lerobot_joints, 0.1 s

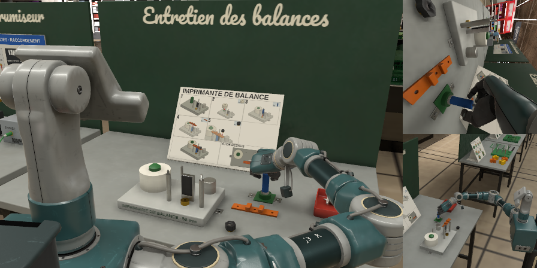R joints 88 62 -85 81 105 -38 -80, 701 -305 77, 69 -18 -70, 26 97 1, 16, tips 15 25 124, 15 68 125, 6 43 74, -10 40 66, -21 39 60. Torso joints 558. Base. Camera -319 -221 572, 94 11 -33, 11 -99 0
{"j1.pos": 87.6, "j2.pos": 61.8, "j3.pos": -85.1, "j4.pos": 81.1, "j5.pos": 105.4, "j6.pos": -38.1, "j7.pos": -80.2, "grip.pos": 16, "thumb_x.pos": 15.2, "thumb_y.pos": 25.3, "thumb_z.pos": 124.2, "index_x.pos": 15.4, "index_y.pos": 68.3, "index_z.pos": 125.4, "middle_x.pos": 6.4, "middle_y.pos": 43.3, "middle_z.pos": 74.1, "ring_x.pos": -10.0, "ring_y.pos": 40.1, "ring_z.pos": 66.4, "little_x.pos": -21.5, "little_y.pos": 38.9, "little_z.pos": 59.7, "t1.pos": 558.1, "forward.pos": 0.0, "left.pos": 0.0, "turn_left.pos": 0.0}

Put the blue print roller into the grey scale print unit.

{"j1.pos": 87.6, "j2.pos": 61.9, "j3.pos": -85.1, "j4.pos": 81.1, "j5.pos": 105.4, "j6.pos": -38.1, "j7.pos": -80.2, "grip.pos": 10, "thumb_x.pos": 15.2, "thumb_y.pos": 29.3, "thumb_z.pos": 124.2, "index_x.pos": 15.4, "index_y.pos": 63.3, "index_z.pos": 125.4, "middle_x.pos": 6.3, "middle_y.pos": 43.4, "middle_z.pos": 74.5, "ring_x.pos": -9.9, "ring_y.pos": 40.4, "ring_z.pos": 65.9, "little_x.pos": -21.2, "little_y.pos": 38.9, "little_z.pos": 60.0, "t1.pos": 558.1, "forward.pos": 0.0, "left.pos": 0.0, "turn_left.pos": 0.0}
